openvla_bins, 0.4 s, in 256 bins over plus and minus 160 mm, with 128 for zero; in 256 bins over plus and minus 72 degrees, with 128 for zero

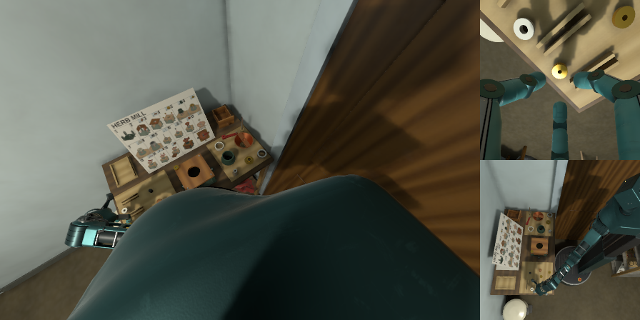R -515 277 691, 0 45 89, 82 52 -26, 38, tips 0 -28 152, 23 13 152, -24 14 152. Base. Camera 1621, 0 -45 -89

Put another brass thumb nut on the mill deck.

127 133 137 128 127 126 65 128 128 128 128 128 128 128 128 128 128 128 128
